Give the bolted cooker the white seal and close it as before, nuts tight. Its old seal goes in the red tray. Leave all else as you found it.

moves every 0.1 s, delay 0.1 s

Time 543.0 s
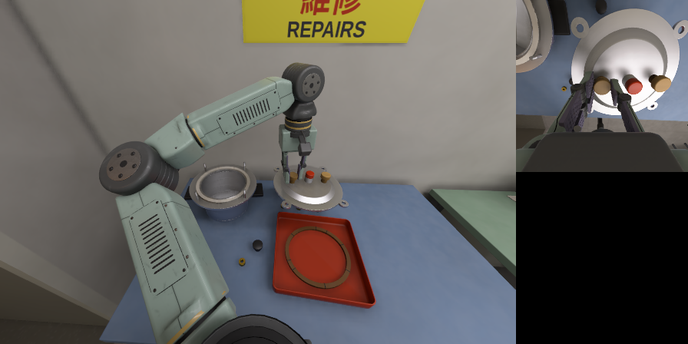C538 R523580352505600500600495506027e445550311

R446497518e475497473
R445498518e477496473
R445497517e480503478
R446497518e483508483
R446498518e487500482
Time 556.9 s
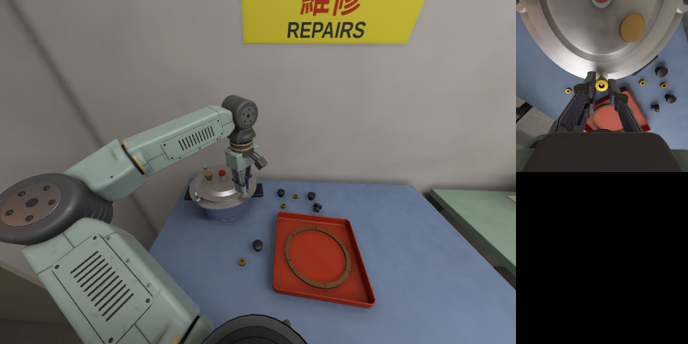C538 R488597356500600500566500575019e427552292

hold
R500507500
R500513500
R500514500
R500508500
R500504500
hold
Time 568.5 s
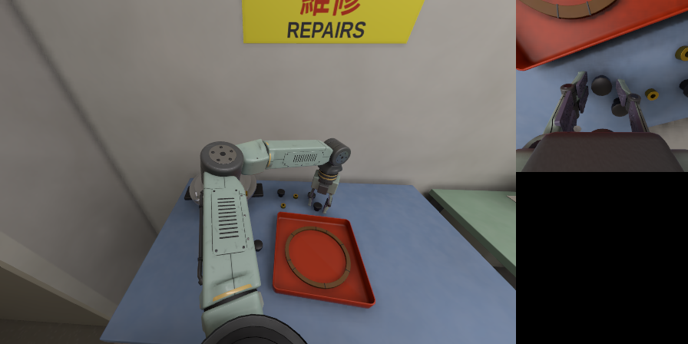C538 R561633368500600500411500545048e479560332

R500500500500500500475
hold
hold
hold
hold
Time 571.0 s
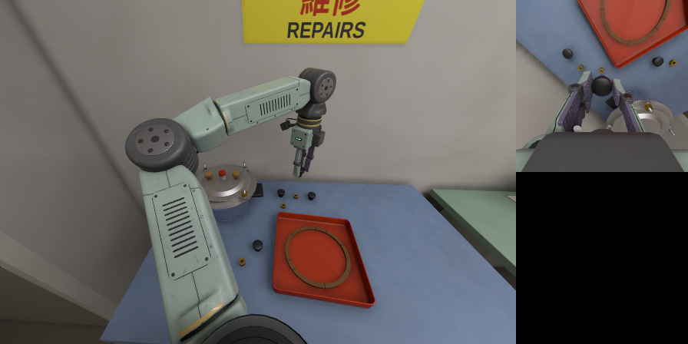C538 R531584363501600501440501420032e459541317

R436501489499463501500e457499464
R435500489499462500500e459495459
R438501489500462500500e464495458
R446505491499461500500
R457508493499463501500
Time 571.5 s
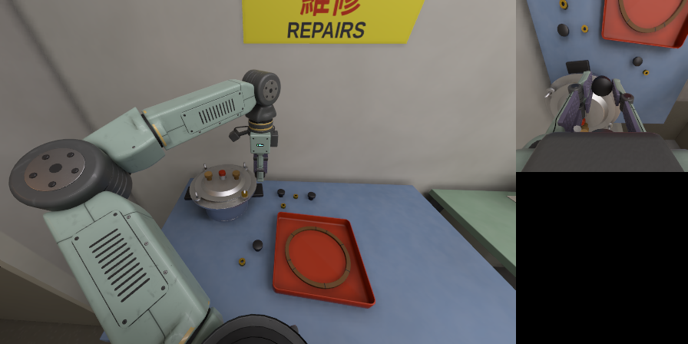C538 R499584358501600501503501400032e437541298

R471510496499468501500
R484510498500475500500
R494509499500486500500
R498506499
R500504500
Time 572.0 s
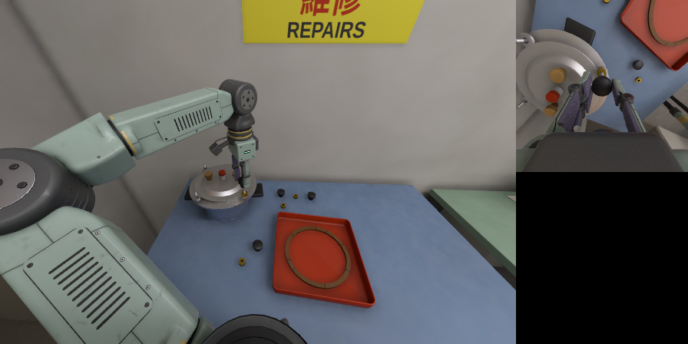C538 R488589356500600500546500411032e431539287

hold
R500501500
hold
R500500500
hold
R501501500
R501505501
R501510501
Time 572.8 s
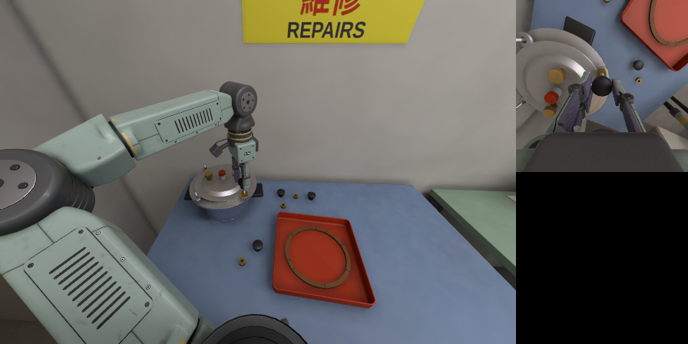C538 R488590356500600500545500411032e431539287

R501512500
R500510500
R500508500
R500505500
hold
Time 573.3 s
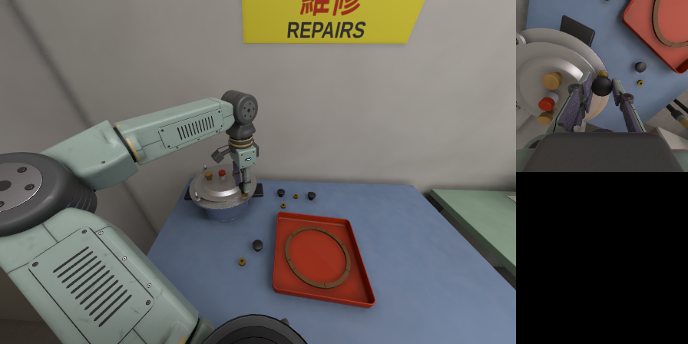C538 R489595356500600500545500411032e430541288

R500502500
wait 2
R500502500500523500500e495513504
R500501499500546500500
R500501499500558500500
R500501499500558500500
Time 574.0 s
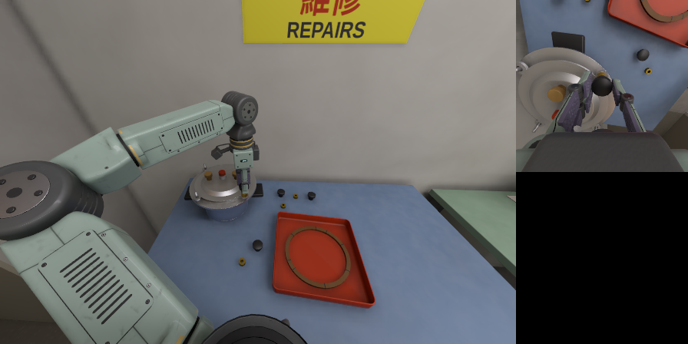C538 R489595356500600500506500400032e429545289

R500501499500557500500
R500501499500558500500e496524509
R499501499500559500500e497515505
R499501500500558500500e499505501
R499501500500559500500e499499498
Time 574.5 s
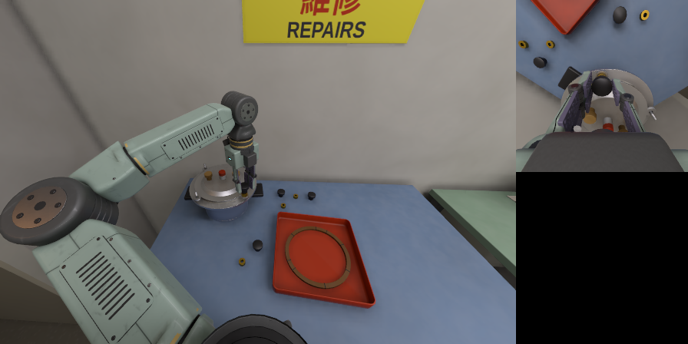C538 R489595356500600500418500443032e427555293

R499501500500558500500e500499499
R499501500500559500500e499502500
R499501500500557500500e500500500
R499501500500558500500e500501500
R499501500500558500500e500497498
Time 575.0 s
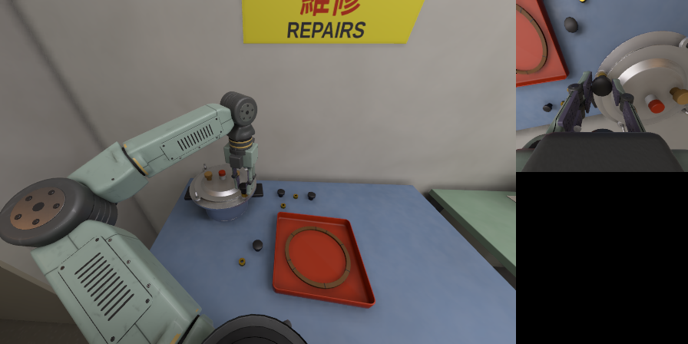C538 R488595356500600500409500541032e427555293

R499501501500558500500
R499501501500557500500e500499500
R500501501500558500500e500501501
R500501501500557500500e501498500
R500501501500558500500e501501501
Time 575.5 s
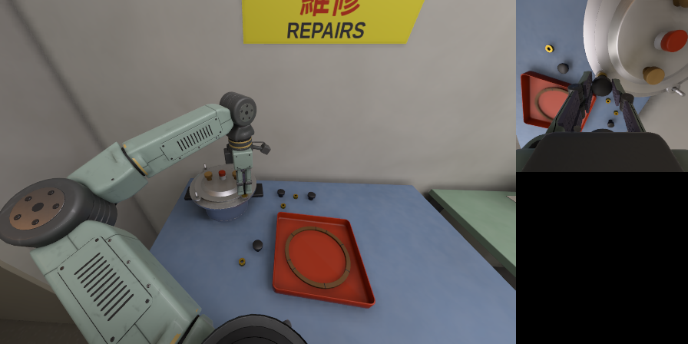C538 R488595356500600500487500599032e426555293

R500501501500558500500e500504502
R500501501500557500500e501499501
R500501501500557500500e501499501
R501501501500558500500e501496499
R501501501500558500500
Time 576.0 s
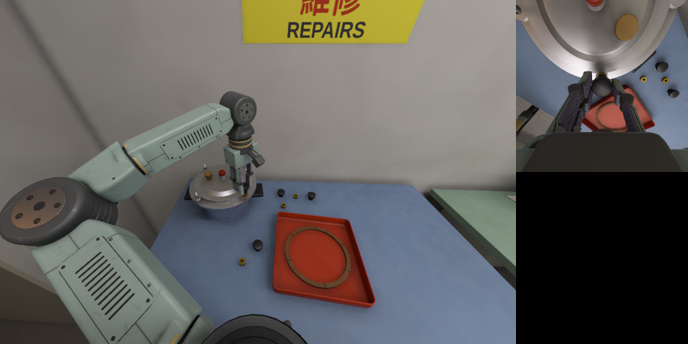C538 R488595356500600500578500562032e427555293

R501501500500559500500e501498500
R501501500500559500500e500501501
R501501500500557500500
R501501500500555500500
R500501500500536500500
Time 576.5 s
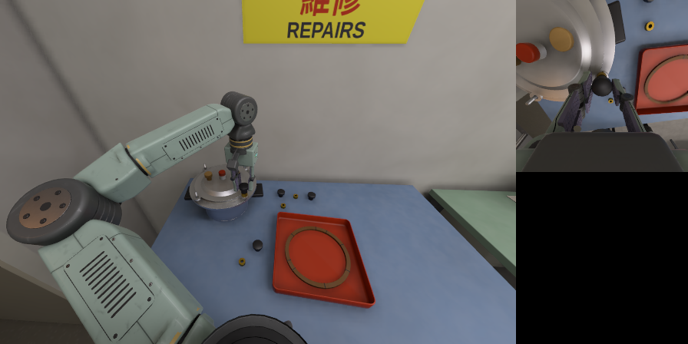C538 R489595356500600500594500465032e427556294

R500501500
R500501500500502500500
hold
R500501500500500500510
R500501500500500500508
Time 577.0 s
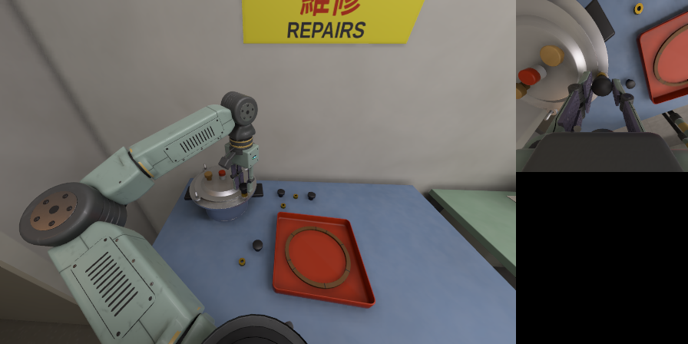C538 R489595356500600500584500446032e427559296

hold
hold
R500500500500496500500
R500500500500476500500
R500500500500455500500
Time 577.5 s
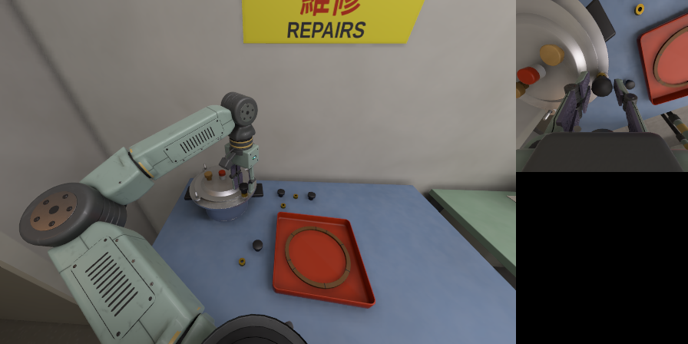C538 R489596356500600500587500450040e427559295

R500499500500445500500e502479491
R500499500500441500500
R500500500500442500500
R500500500500442500500
R499500500500441500500e502486494
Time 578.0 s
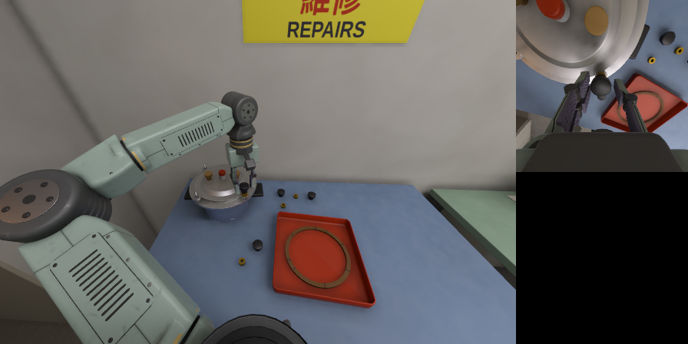C538 R489595356500600500589500545040e428550292

R499499500500442500500e501492496
R500500500500442500500e500499499
R500500500500441500500e500500499
R500500500500441500500e499501500
R500500500500442500500e500499499
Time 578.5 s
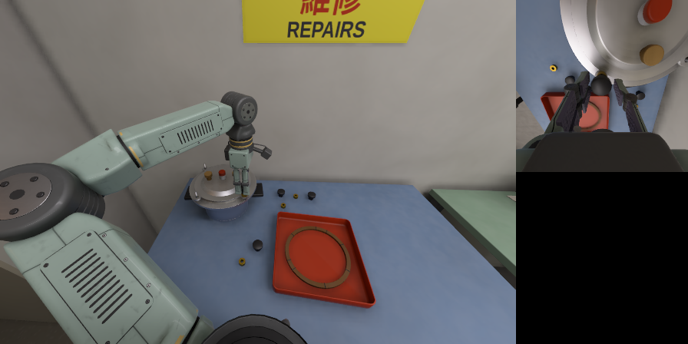C538 R488595356500600500506500600040e428546290

R500500499500441500500e499504502
R500500499500442500500e500500500
R500500500500442500500e499502501
R500500500500441500500e501497499
R500500500500441500500e500502501
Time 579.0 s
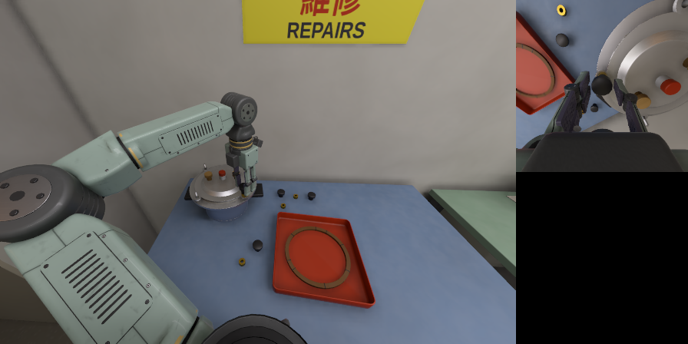C538 R488595356500600500417500556040e428547290

R500500500500440500500e501497499
R500500500500441500500e500502501
R499500500500442500500e501497499
R500500500500441500500e500502501
R500500500500442500500e501497499
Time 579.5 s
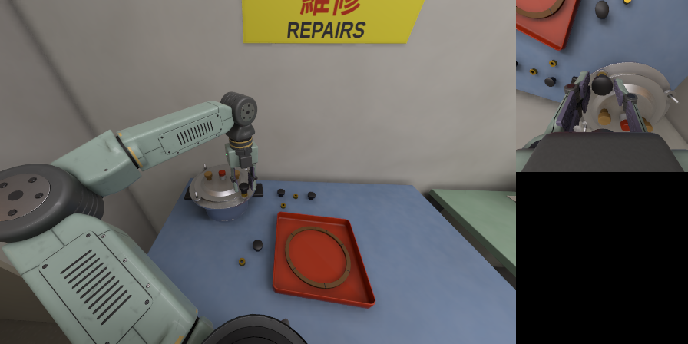C538 R488595356500600500410500456040e428546289

R500500499500441500500e500501501
R499500499500445500500e501497499
R500500500500464500500
R500500500
hold
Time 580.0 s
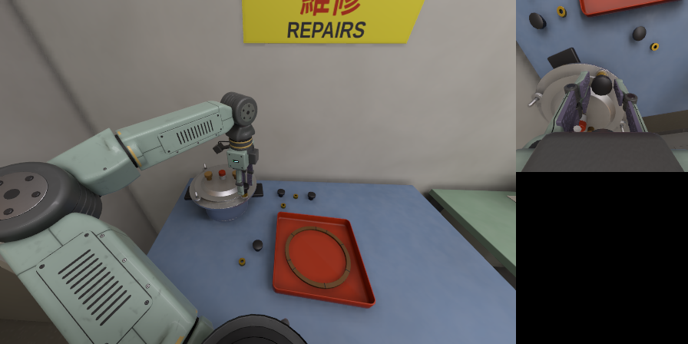C538 R488595356500600500471500404040e428545289

R500500500500500500482
hold
hold
hold
hold
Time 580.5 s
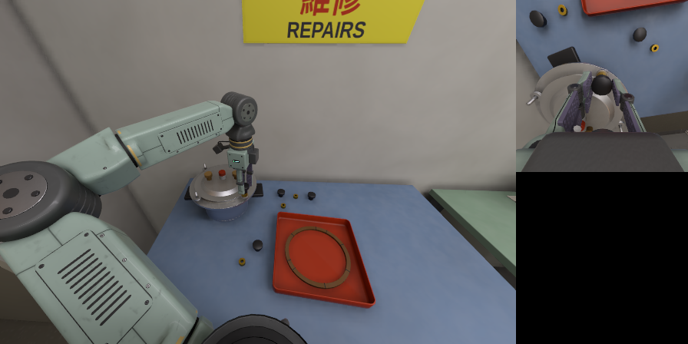C538 R488595356500600500473500404033e429545289

hold
hold
hold
R500500500500504500500
R500500500500523500500
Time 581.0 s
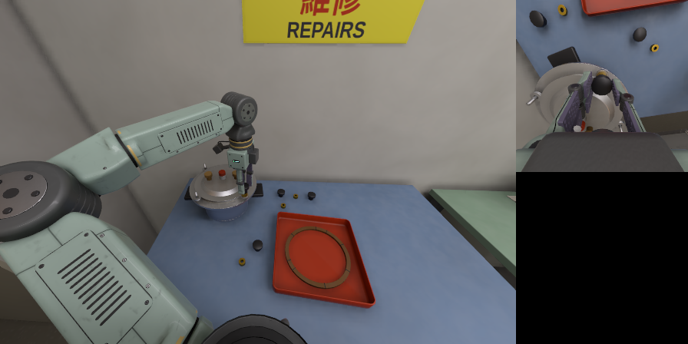C538 R488595356500600500473500404032e429545289

R500500500500544500500
R500500500500556500500
R500500500500558500500e496524510
R500500500500558500500e498519509
R500500500500558500500e500505503
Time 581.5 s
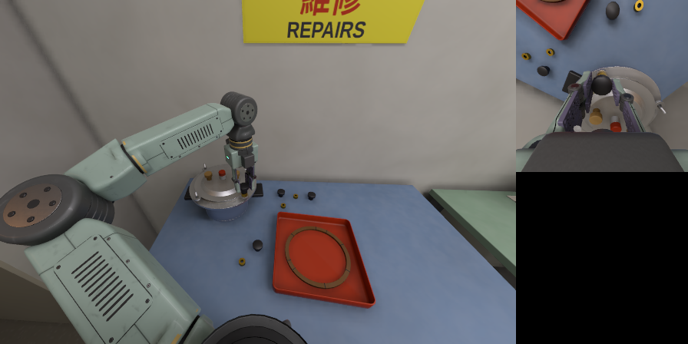C538 R488595356500600500411500455032e427552292

R500500499500559500500
R500500499500559500500e500499499
R500500500500559500500e501500501
R500500500500559500500e501494498
R500500500500559500500
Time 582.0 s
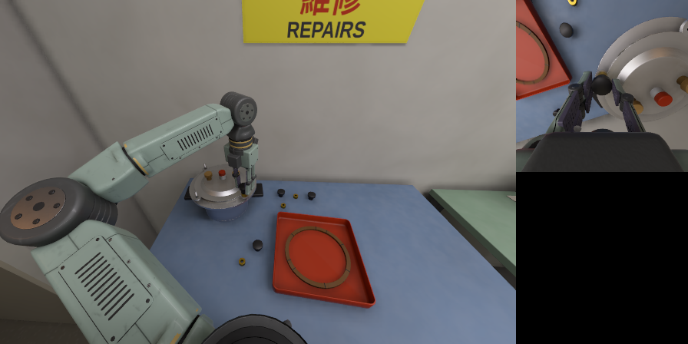C538 R488595356500600500416500555032e427555293

R500500500500558501500e500499500
R500500500500558501500e500499500
R499500500500558500500e500501500
R499500500500560500500e500500500
R499500500500558500500e500500500
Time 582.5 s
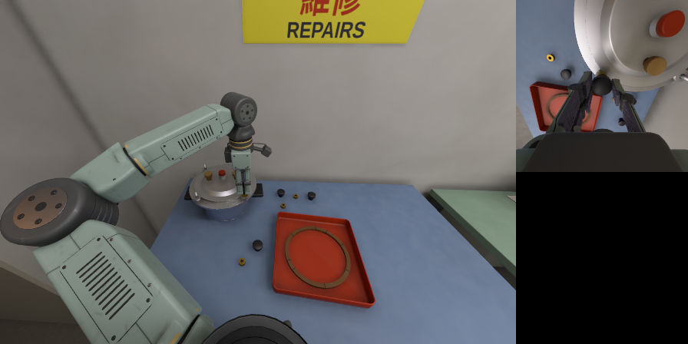C538 R488595356500600500506500600032e427555293

R499500500500558500500e500496498
R499500500500558500500
R499500500500559500500e500498499
R499500501500558500500e500500500
R499500501501559500500e500498499
